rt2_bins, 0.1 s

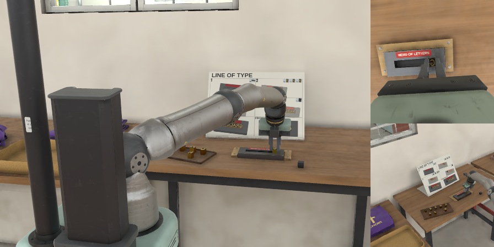R 788 -301 41, 34 0 -94, 1 -100 0, 15. Base. Camera -883 -385 608, 93 24 -27, 24 -97 -3

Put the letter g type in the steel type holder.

0 128 128 127 128 128 128 255 128 128 128
